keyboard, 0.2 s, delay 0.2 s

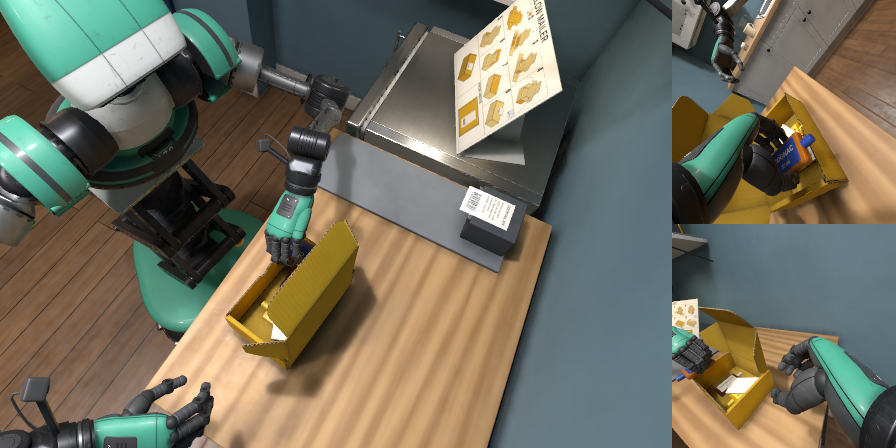R -179 678 79, 38 66 64, 92 -20 -33, 28, tips 15 25 124, 21 68 125, 4 68 125, -12 69 122, -28 71 109. L -43 747 356, 19 97 -15, 55 2 84, 47, tips 14 -13 124, 21 -75 126, 4 -75 126, -12 -71 121, -28 -70 109. Base. Camera 1724, 6 87 48, 100 -6 0

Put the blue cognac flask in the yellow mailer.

L> a2 f5 s46 x15
